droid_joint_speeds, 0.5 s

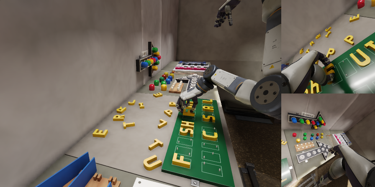R joints 99 10 -76 100 -116 102 -97, 516 58 461, 0 0 -100, 100 0 0, 96, tips 15 -12 123, 21 106 124, 4 106 125, -13 107 122, -28 104 102. L joints -35 26 3 127 -12 -76 73, 301 387 48, 2 -1 -100, -57 -82 0, 28, tips 15 -25 124, 23 -68 125, 7 -68 125, -10 -42 56, -22 -42 51. Torso joints 882. Base. Camera -345 784 413, 91 -22 -34, -25 -97 -3

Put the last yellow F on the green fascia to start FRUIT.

[0.00, 0.00, 0.00, 0.00, 0.00, 0.00, 0.00, 0.00, 0.000, 0.000, 0.000, 0.000, 0.000, 0.000, 0.000, 0.000, 0.000, 0.000, 0.000, 0.000, 0.000, 0.000, 0.000, -0.01, 0.00, -0.02, -0.03, -0.03, 0.05, 0.00, 0.86, 0.000, 0.000, 0.000, 0.000, 0.000, 0.000, 0.000, 0.000, 0.000, 0.000, 0.000, 0.000, 0.000, 0.000, 0.000, 0.000, 0.000, 0.000, 0.000]
